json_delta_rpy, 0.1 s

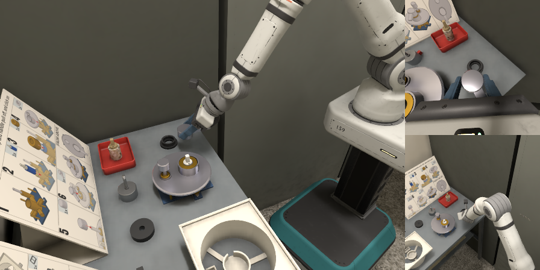R 595 -326 75, 45 -50 -74, -73 -68 1, 50. Base. Camera 975 290 633, -46 -63 -63, -80 60 -3

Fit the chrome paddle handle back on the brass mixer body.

{"arm": {"position": {"x": 8.1, "y": 12.9, "z": 17.1}, "rotation": {"roll": -0.1, "pitch": 0.0, "yaw": 1.2}, "grip": 0.37}}
